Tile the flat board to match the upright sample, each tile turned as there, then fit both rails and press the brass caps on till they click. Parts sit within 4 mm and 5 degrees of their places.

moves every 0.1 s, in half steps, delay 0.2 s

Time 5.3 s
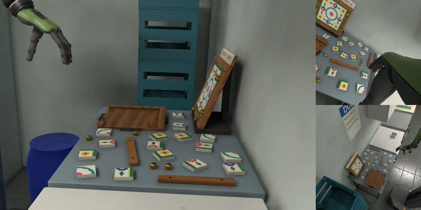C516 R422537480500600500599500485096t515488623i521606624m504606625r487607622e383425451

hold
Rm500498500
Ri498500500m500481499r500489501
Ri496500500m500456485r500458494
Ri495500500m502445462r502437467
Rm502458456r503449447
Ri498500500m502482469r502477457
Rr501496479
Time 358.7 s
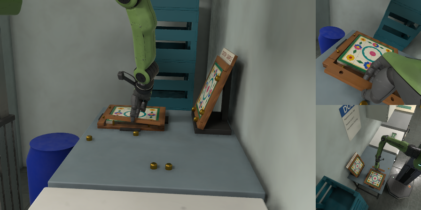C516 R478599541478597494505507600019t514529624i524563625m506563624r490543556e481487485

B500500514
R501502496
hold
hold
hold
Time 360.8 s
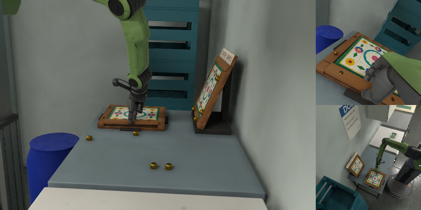C516 R476605548486599500505501600019t514529624i522563625m505563624r490543556e477495487

Rt503520494i499488496m500491497
Rt501507498i500496499m500497499
Rt500499500i500501500m500501500
Rt500498500i500502500m500502500
Rt500497500i499503500m500504500
Rt500497500i499504500m500505500
Rt501495500i500507500m500508501r500498504
Rt501497500i501505500m500509501r500499505
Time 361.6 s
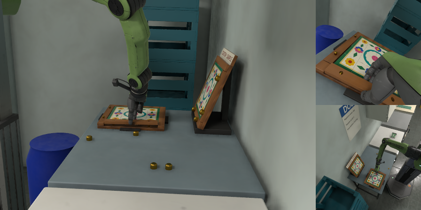C516 R476605548486599500505501600024t514526624i522565626m506565624r490543556e477495487

Rm501508501r500499505
Ri501501500m501507501r500499506
Rm501506502
R500496500499500504500r500499504
R500490500498498506500
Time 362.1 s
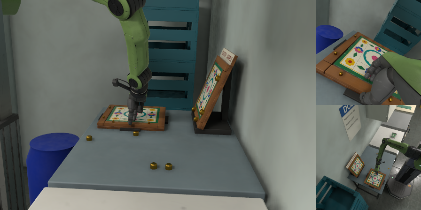C516 R476605548486599500505501600035t515522624i523571626m506573624r490541562e476495487

R502484501495494509500
R501480503496492511500m500497500
R501478503496492511500m500495499
R500480500496492511500
R500488500497494507500
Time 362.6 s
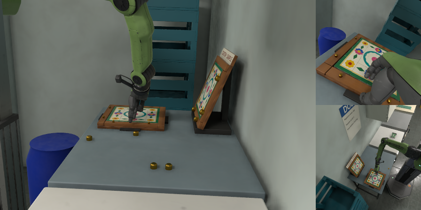C516 R476602548481598497501503600038t515522624i523572626m507577626r490540566e480491491

Rm500499500
hold
hold
B500500496
B500500482
R500500500 B500500462
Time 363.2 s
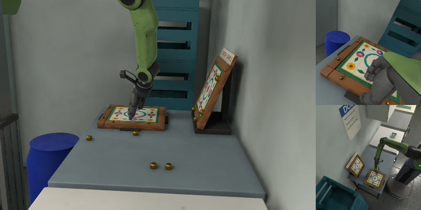C516 R476599548476597494497505600035t515522624i523572626m507572625r490540566e482488495

B500500446
B500500440
R499500496 B500500444
B500500457
R500500502 B500500476
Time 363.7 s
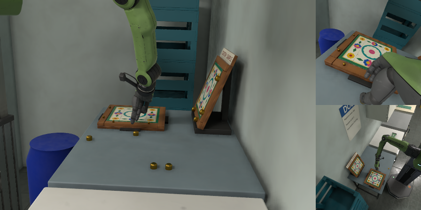C516 R480599533476597497511505599035t515522624i523572626m507572625r490540566e479488479

hold
R499500506
R499500504
hold
hold
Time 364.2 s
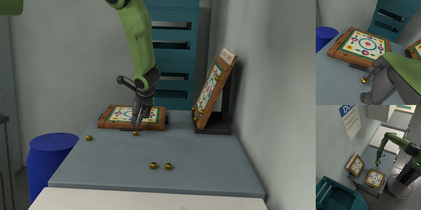C516 R482599523475597500519505598035t515522624i523572626m507572625r490540566e476488469

R516504476502498500500t500501500i500499500m500499500
R532506450502496498500t500503500i500498500m500498500
R546508424504494499500t501508499i500495499m500496499r500500498
R550504411505494497500t500501500i501500500m500499500r500500501
R547502402505494495500t500498500i500501500m500501500r500500501
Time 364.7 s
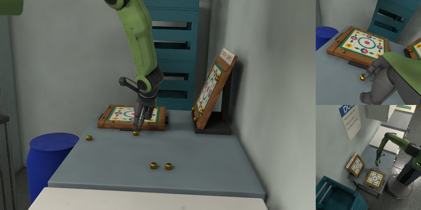C516 R485600518476597500517504598034t515522624i523571626m507571625r490540566e475488468

R542500399503494492500r500500501
R532498396501496492500i500501500
R524498394500496490500
R517500391500498488500
R512498393498498488500
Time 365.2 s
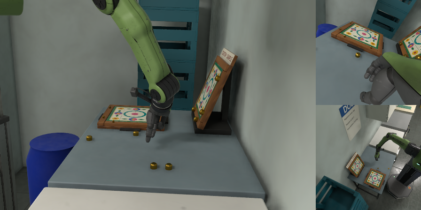C516 R496600494480598503512500599033t515523624i523571625m507571625r490540566e470492463

R507498404498498488500
R504498420500500488500
R501498454
R501498482498500498500
hold
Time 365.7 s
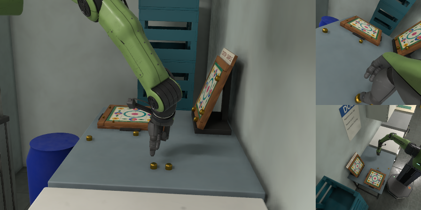C516 R500600469491600502511499599033t515523624i524571625m507571625r490540566e463497457

R500500502
hold
hold
R500512500500508498500
R502526500499516496500
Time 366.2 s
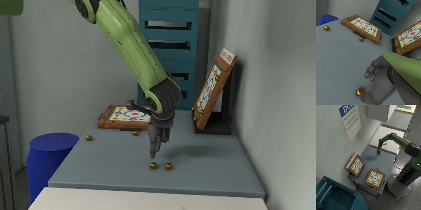C516 R500600466492600502511499599033t515523624i524571625m507571625r490540566e462497457

R500540500497518491500
R498542500496514489500
R496536501498510490500
R498526502499506492500
R500514500
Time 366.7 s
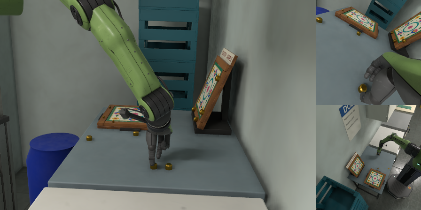C516 R500607466497600501521500598033t515523624i524571625m507571625r490540566e459502456

R500506500498500498500
hold
hold
Rt500504500i500496500m500496500
Ri500495500m500495500
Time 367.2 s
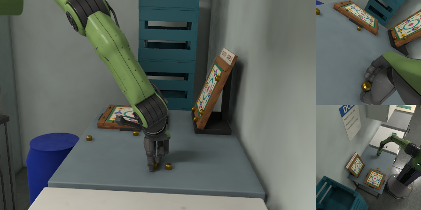C516 R500610466501600500524500597033t515523624i524571625m507571625r490540566e457505456

Rt500504500i500495500m500495500
Rt500503500i500495500m500495500
Rt500503500i500495500m500495500
Rt500503500i500495500m500495500
Rt500503500i500495500m500495500
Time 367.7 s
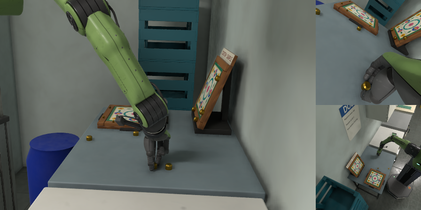C516 R500610466501600500523500597023t515527624i524565625m507565625r490540566e457505456

Rt500503500i500495500m500495500
Rt500499500i500494500m500499500
Rt500503499i499498499m500498499
Rt501509498i499497498m499497498r500500498
Rt501511497r500500497
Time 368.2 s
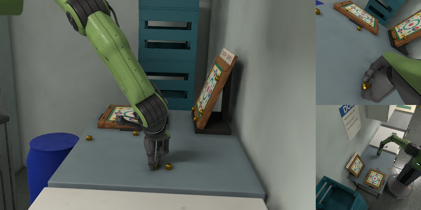C516 R500610466501600500523500597016t515529625i524559626m507560626r490540566e457505456

R500498500r500500497
R500494500i499496499m500496498r500500497
R502488498499498504500t500508498i499495499m500495498r500500497
R502478498501496506500r500500497
R502468500502494510500
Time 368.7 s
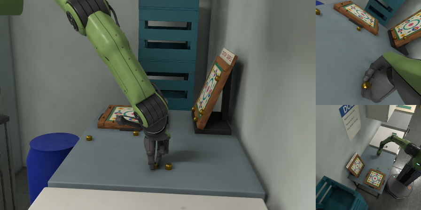C516 R500610466500600500523500597014t516531624i524559625m506560625r490540563e457505456

R502462500504494513500r500501497
R503462505504494513500
R502474525502494510500
R502486551500496510500r500501498
R502494579500498510500
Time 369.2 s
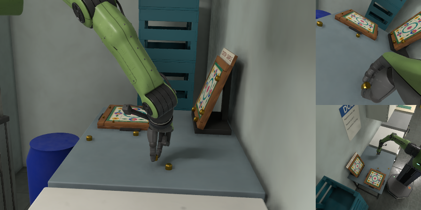C516 R500602466492600502519500598014t515530624i524559626m506560625r490541558e461499457

R501494597500498510500
R498494609500496510500
R491494610499498508500
R485496611499500506500
R479496610501500504500t500510498i499495498r500501499
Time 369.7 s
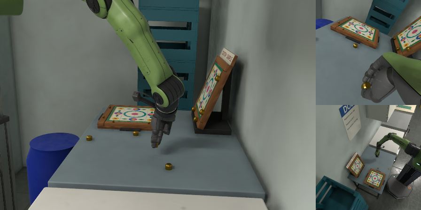C516 R500600486483598502516501599014t515530624i524559626m506560625r490542556e468493462

R473496609502502502500t500511497i499494498m500494498
R466496606500504502500t500512497
R458496605500506498500
R448496599501508496500
R437498594501512492500
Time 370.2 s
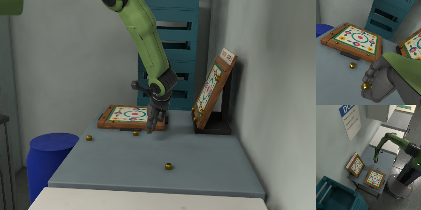C516 R494599514479598501517502599013t515531624i524558625m506560625r490543555e475489468

R427498584502516488500
R416498574504518484500
R409496565504522484500
R406496561505526483500
R404496560502526484500
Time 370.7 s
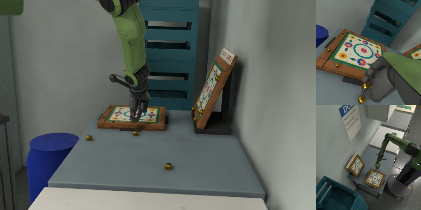C516 R478599537487599504528499596013t515531624i524558625m506560625r490543555e472494467

R405498564498526488500
R413500570493524491500
R425502569490518498500
R440502560490512502500
R464502535491506503500
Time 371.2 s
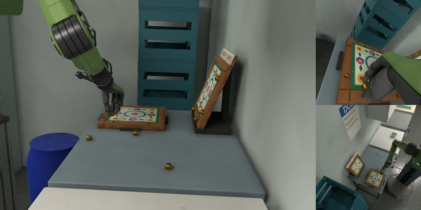C516 R455598553501600506548495587013t515531624i524558625m506560625r490543555e442524460

hold
hold
hold
hold
Rt502512496
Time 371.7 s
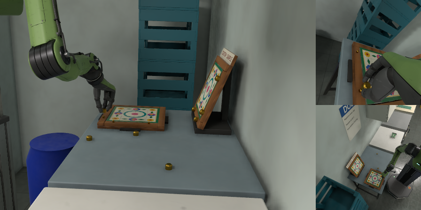C516 R447598562500600500553500585013t515531624i524558625m506560625r490543555e427537468

R498504502
R498512502500498500500
R498516502
R498512502
R500508500
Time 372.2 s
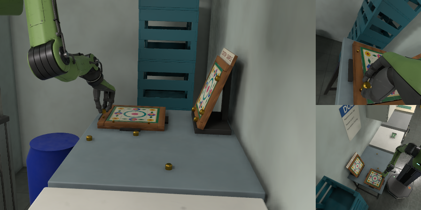C516 R447599562500600500553500585013t515531624i524558625m506560625r490543555e426537468

R500504500
R500502500
hold
hold
R500502500500498500500
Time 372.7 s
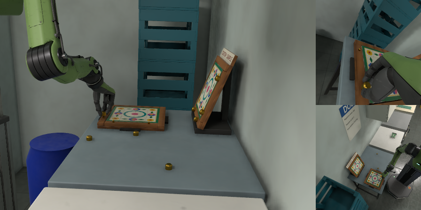C516 R447601562500600500552500585013t515531624i524558625m506560625r490543555e425538469

hold
R500504500
R500506500
R500506500
R500508500
R500508500
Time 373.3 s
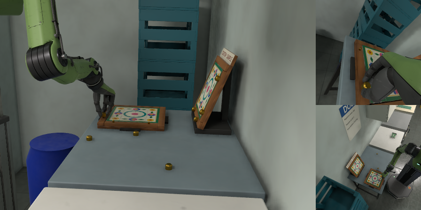C516 R447602562500600500552500586013t515531624i524558625m506560625r490543555e425538469

R500506500500498500500
R500504500
Rt500511497m500493497
hold
hold
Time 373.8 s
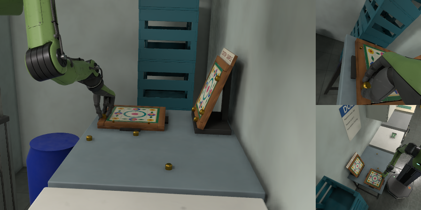C516 R447604561500600500551500586013t515531624i524558625m506560625r490543555e424538469

Rt500506499i499497499m500497499
Rt501500500i500501500m499500500
R500500500500500500500t500499500i500502500m500502500
Rt500498500i500503500m500503500
Rt500497500i500504500m500504500
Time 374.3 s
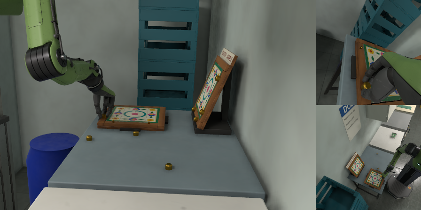C516 R447604562500600500551500586015t515530624i524559626m506560626r490543555e424538469

hold
Ri500505500m500504500r500499503
Rt500501500r500497506
R500496500t500501500r500497507
R498490498r500498506
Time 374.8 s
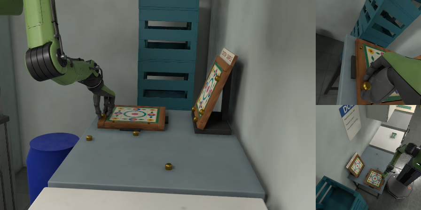C516 R447604562500600500551500586023t515527624i524565625m506566626r490542557e424538469

R499484496r500500505
R498480498
R500482500500502500500
R500488500
hold
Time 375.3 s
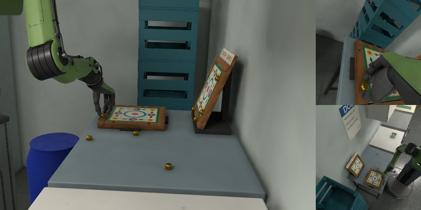C516 R447601561500600500551500586024t515528624i524566625m506567626r490540565e425537468

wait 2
Rt500504500i500495500m500494500
hold
Ri500494500m500494500
Rt500503501i500494500m500494500
Rt500503501i500494500m500494500
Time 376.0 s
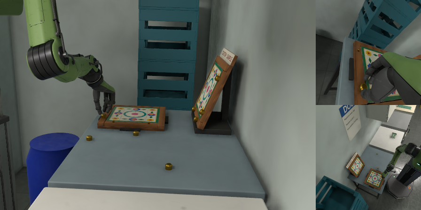C516 R447600561500600500552500586017t515530624i524563626m506563626r490540566e426537468

Rt500504500i500494500m500494500
Rt500506500i500494500m500494500
Rt500507499i500494499m500495499
hold
Rt500506500
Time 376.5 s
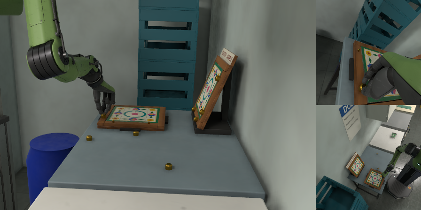C516 R447600561500600500552500586004t515535625i524554626m506554626r490540566e426537468

Rt500503499i499498500m500498499
R500504498t501508497i498496499m500495498r500500498
R500506498t500508496r500500497
R500508498t500503499i499498499m500498499
R500510500t500503499r500500497
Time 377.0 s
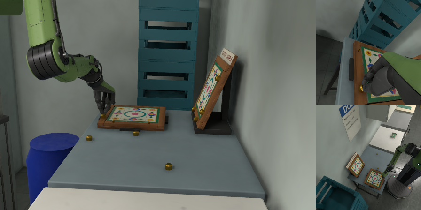C516 R447600561500600500552500586000t515541624i524550625m506550625r490540565e426537468

R500512500
R500514498r500501498
R500516498t501506498i500498499m499498499
R501516496498500500500t501512496i499496499m499496498r500501499
R499516496t502515495i499495499m499495498r500501498
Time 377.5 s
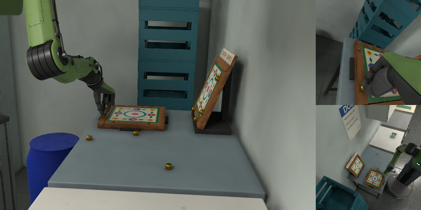C516 R447601561500600501551499586000t515540624i523549625m507549624r490541561e426537468

R499512496r500501497
R499506496i499496498
R499500496r500501498
R498494498r500501498
R500492498
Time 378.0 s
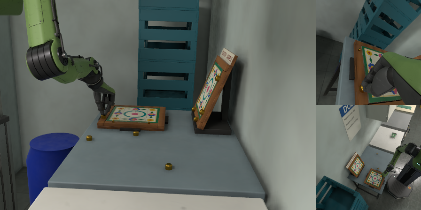C516 R447601561500600501551499586000t514541624i523548625m506549624r490542558e426537468

hold
Rm500495497
hold
hold
Rt502510496i499496498m500497498r500500501
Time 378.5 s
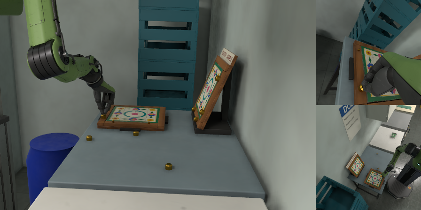C516 R447600561500600500551500586000t515542624i523549625m506549624r490543556e426537467

Rt501500499i501506501m500506500r500498504
Rt500488500i502514501m500516501r500497507
Rt500483501i501515501m500516501r500499505
Ri500513500m500513501r500499506
Rt500493500m500505500
Rt500498500m500502500
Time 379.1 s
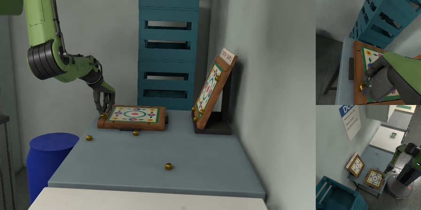C516 R447600561500600500551500586018t515530624i524563626m506564625r490541562e426537468

hold
R500504500
R500512500
R498518502
R498520502
R500516500500500500500
